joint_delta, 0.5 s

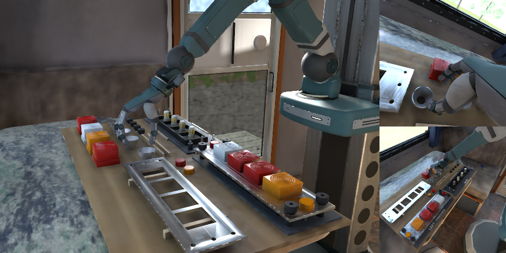R joints -1 34 100 5 27, 696 35 379, 10 27 -96, 94 -35 0, 52, tips 15 13 125, 24 80 126, 7 80 125. Torso joints 488. Base. Camera 941 862 681, -41 -86 -30, -90 43 0

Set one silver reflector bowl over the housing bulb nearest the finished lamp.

R488502487522413501t500500500i500500500m500500500 B500500500
